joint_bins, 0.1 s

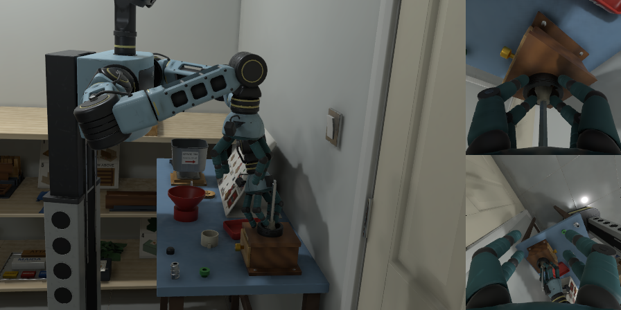R joints 59 79 -38 100 -92 112 36, 421 -441 331, 0 1 -100, -95 30 0, 64, tips 19 -41 131, 19 40 131, -19 40 131, -19 -40 131. L joints 91 -14 -119 63 -87 47 125, 492 -170 115, 24 -25 -94, 71 71 -1, 42, tips 19 29 131, 19 -29 131, -19 -17 130, -19 17 130. Torso joints 765. Base. Camera 445 -1471 653, -4 96 -27, 100 6 6

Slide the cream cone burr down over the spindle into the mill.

120 133 126 141 133 114 133 154 128 128 128 128 128 128 128 128 128 128 128 128 133 131 130 133 129 130 129 87 128 127 128 128 129 128 128 127 128 128 128 128 128 128 128 128
